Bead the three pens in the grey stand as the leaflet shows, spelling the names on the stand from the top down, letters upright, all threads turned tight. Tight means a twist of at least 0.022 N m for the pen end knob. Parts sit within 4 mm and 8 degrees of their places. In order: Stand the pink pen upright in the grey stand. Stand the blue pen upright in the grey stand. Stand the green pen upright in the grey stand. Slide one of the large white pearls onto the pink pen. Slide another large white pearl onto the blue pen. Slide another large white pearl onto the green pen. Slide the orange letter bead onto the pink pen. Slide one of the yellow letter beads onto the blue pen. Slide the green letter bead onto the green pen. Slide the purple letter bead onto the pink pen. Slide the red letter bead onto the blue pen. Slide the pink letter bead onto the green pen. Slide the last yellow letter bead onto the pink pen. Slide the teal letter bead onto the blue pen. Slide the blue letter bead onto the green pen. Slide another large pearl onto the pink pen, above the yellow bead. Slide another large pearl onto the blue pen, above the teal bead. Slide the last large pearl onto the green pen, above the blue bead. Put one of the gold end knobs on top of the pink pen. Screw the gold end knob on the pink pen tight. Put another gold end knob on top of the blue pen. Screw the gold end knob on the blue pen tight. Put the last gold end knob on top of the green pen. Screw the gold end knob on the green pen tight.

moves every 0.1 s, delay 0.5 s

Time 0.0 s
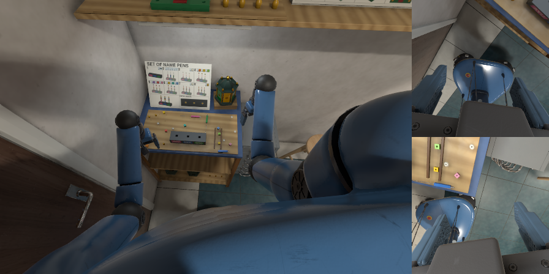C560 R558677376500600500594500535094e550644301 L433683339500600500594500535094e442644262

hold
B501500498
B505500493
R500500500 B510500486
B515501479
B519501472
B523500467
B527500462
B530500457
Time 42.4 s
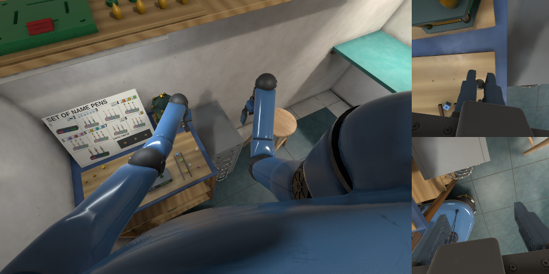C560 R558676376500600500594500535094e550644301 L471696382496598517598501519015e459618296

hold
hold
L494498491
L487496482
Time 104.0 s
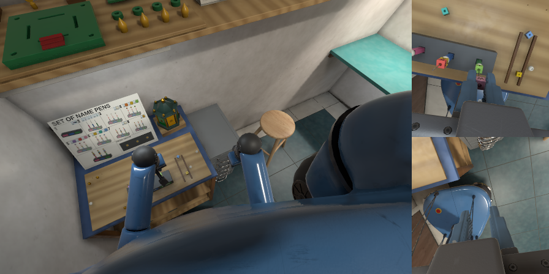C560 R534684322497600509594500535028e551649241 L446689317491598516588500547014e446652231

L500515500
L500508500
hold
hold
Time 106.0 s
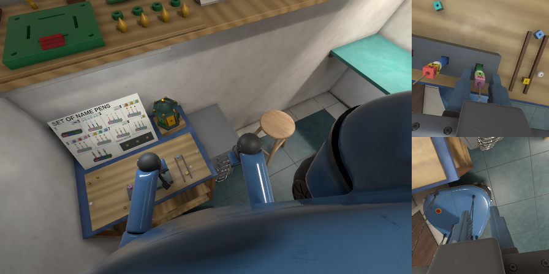C560 R534684322497600509594500535028e551649241 L447700316491598516588500547028e446652227

L518512516503464505500
L518516515503464506500
L518520513502465506500
L518522512501465506500
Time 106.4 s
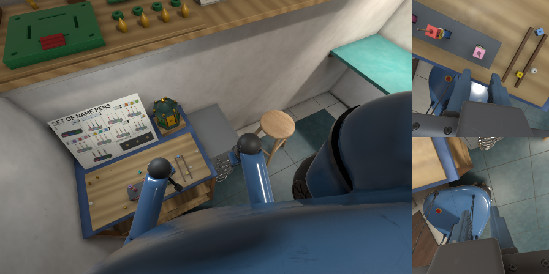C560 R534684322497600509594500535028e551649242 L455697312484597517573500569028e445652225

L519523512500465506500
L518524512500467505500
L516524510499470504500
L511521506499480503500
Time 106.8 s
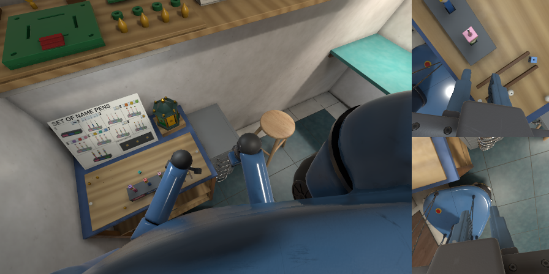C560 R534684322497600509594500535028e551649241 L463703317469595508527501596028e451651239

L506517502500490501500
L502510500500496500500
hold
hold
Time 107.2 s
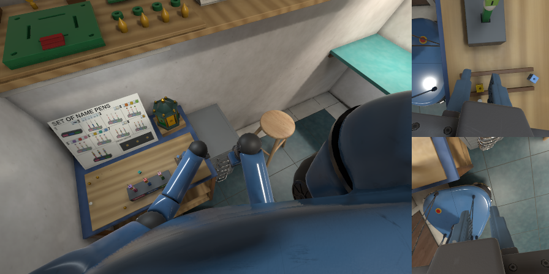C560 R534684322497600509594500535028e551649241 L471713323460591489475500597028e461645259

hold
L500508499500497500500
L500514498500495500500
L500513499
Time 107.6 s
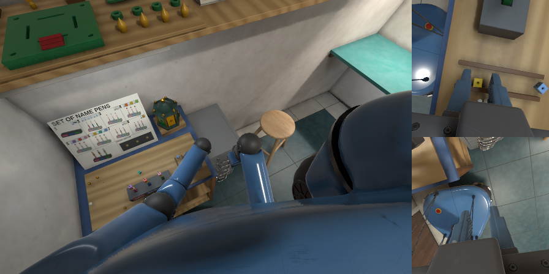C560 R534684322497600509594500535028e551649241 L474721325460589480456500590028e466638269

L500510500501499500483
L500506500
hold
L500500501
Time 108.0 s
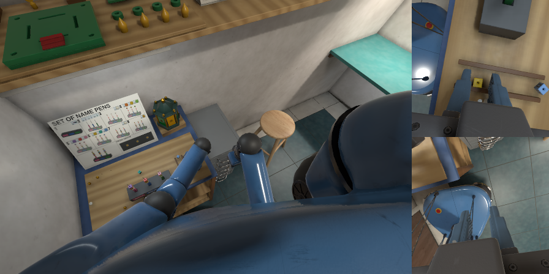C560 R534684322497600509594500535028e551649241 L474722325461590479454500589028e466638270

hold
L500500500
hold
L500500499500500500496
